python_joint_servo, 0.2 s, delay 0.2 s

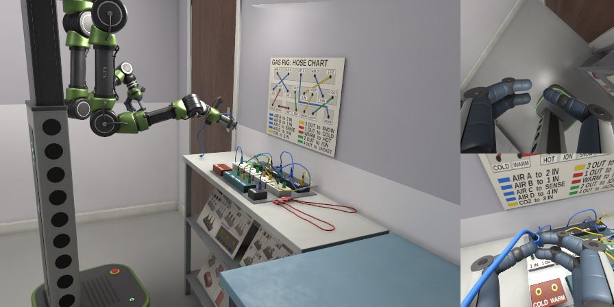R joints 13 -11 117 48 -51 58, 593 -282 1070, 86 -27 -43, -31 -95 -1, 0, tips 0 -8 129, 12 13 132, -12 3 129. L joints 26 -14 140 27 -110 100, 359 341 1058, 11 33 -94, 48 -84 -24, 16, tips 0 17 130, 12 -16 131, -12 -16 130. Torso joints 743. Base. Camera -299 -1572 1334, 54 80 -24, 83 -55 3
right.servo_j([0.223, -0.192, 2.038, 0.845, -0.889, 1.012])
right.gripper.move(0.000)
right.move_thumb(0.000, -0.008, 0.129)
right.move_index(0.012, 0.013, 0.132)
right.move_middle(-0.012, 0.003, 0.129)
left.servo_j([0.451, -0.245, 2.450, 0.475, -1.912, 1.749])
left.gripper.move(0.016)
left.move_thumb(0.000, 0.017, 0.130)
left.move_index(0.012, -0.016, 0.131)
left.move_middle(-0.012, -0.016, 0.130)
torso.move(0.743)
base.move(0.000, 0.000, 0.000)

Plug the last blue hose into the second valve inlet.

right.servo_j([0.383, -0.140, 1.845, 1.016, -0.929, 1.003])
right.move_thumb(0.000, -0.004, 0.126)
right.move_index(0.012, 0.006, 0.128)
right.move_middle(-0.012, 0.003, 0.128)
left.move_thumb(0.000, 0.018, 0.130)
left.move_middle(-0.012, -0.015, 0.131)
